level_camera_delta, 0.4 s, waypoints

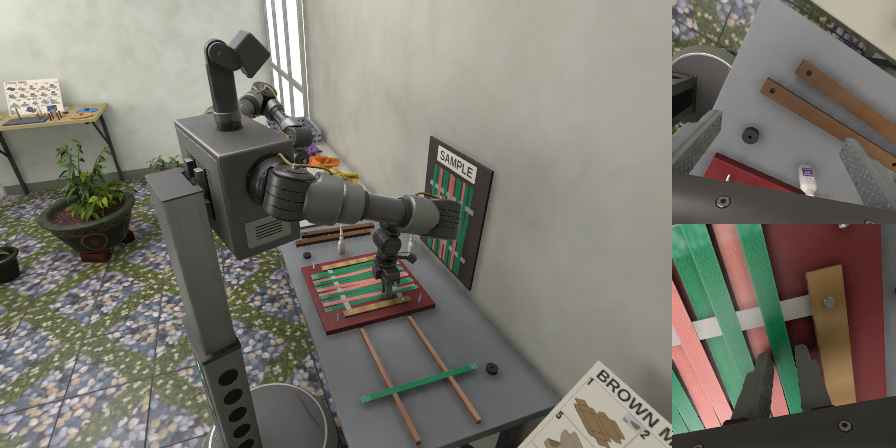R 148 873 1016, 3 100 1, 30 0 -95, 21. L -162 731 1383, 0 100 0, 82 0 57, 110. Base. Camera 908, -1 51 86, 100 3 0

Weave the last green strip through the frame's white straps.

R501480474 L500500500500500500500 B500500500
